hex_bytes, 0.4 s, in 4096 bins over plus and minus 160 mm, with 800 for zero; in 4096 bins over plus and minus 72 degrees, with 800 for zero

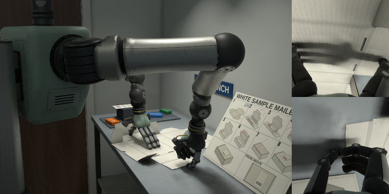R 165 495 1088, -11 98 18, -54 -21 81, 0, tips 0 1 144, 23 11 108, 0 12 109, -23 11 108. L -17 513 1370, 8 100 3, -55 2 83, 126, tips 0 103 124, 23 -103 128, 0 -102 128, -23 -103 129. Base. Camera 1391, 0 21 98, 100 0 0

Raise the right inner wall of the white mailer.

8018BF804800800800FF38007F480A8008008008008008008008008008018048008008008000008007EF808800811812800800800800800800800800800
